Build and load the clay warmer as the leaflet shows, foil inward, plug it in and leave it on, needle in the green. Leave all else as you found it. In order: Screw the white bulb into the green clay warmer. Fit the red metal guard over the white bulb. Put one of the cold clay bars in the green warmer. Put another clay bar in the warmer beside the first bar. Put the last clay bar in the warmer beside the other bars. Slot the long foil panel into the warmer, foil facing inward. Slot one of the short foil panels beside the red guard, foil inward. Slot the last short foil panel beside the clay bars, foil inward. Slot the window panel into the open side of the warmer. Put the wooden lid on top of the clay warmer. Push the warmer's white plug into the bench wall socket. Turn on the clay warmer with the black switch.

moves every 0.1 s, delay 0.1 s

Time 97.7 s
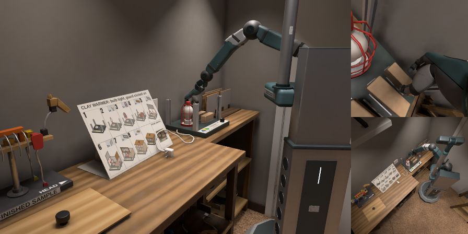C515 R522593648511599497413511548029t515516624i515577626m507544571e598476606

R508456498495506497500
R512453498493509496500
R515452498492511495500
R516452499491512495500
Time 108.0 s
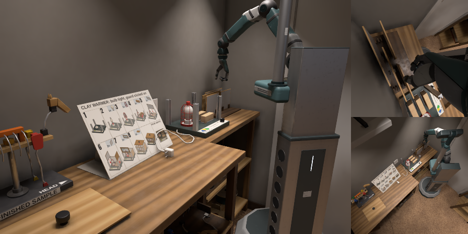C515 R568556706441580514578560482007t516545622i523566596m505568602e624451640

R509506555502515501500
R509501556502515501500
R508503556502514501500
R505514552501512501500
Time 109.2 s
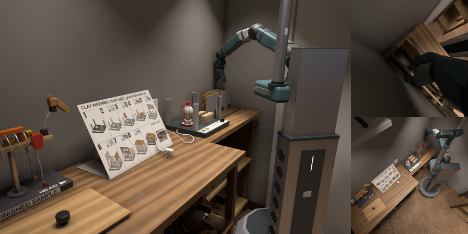C515 R573573744447578534567563461007t516545622i523566596m505568602e620478664

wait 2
R501504500
R501508499
R501513499
R500515499
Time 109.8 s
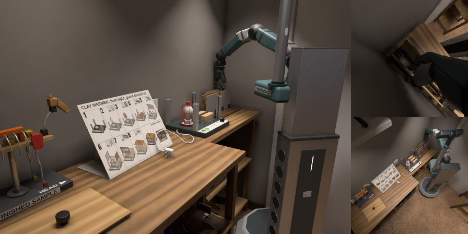C515 R573575744447578534567563461007t516545622i523566596m505568602e619479664

R501516500
R501515500
R501512500
R500508499
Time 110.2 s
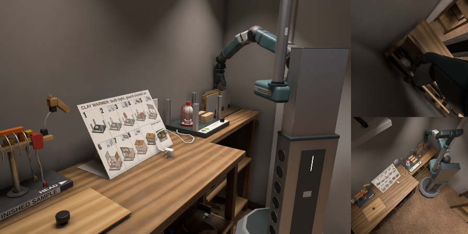C515 R573582744447578534567563461007t516545622i523566596m505568602e619482666

R500504499
hold
hold
hold
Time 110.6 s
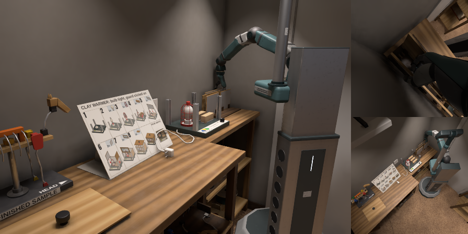C515 R573583743447578534567563461007t516545622i523566596m505568602e619483666

Rt502509496i500495502m499494502
hold
Ri500495502m500494502
Rt501506497i500495502m500494502
Rt502509495i500494501m500494502
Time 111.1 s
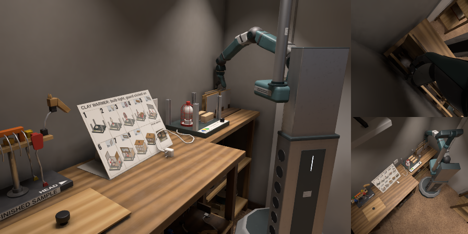C515 R573583743447578534567563461000t518550620i523561599m504563605e619483666

Rt502513493i499494501m500494502
Rt502519489i499494501m500494501
Rt502521488i499494501m501494501
Rm501494501
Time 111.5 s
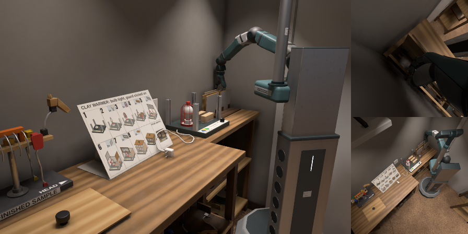C515 R574583743447578533567562460000t518548621i522558600m504561606e619483666

hold
hold
R502500504501499501500
R504500508
R507500511
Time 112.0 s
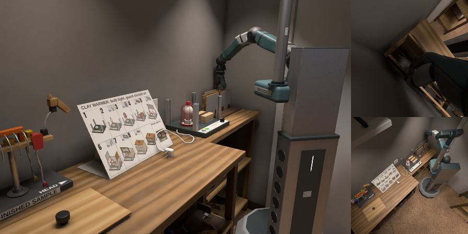C515 R574583744447578533568562461000t518546621i522557601m505561607e619483666

R508500513
R509500515
R509500515
R509500515
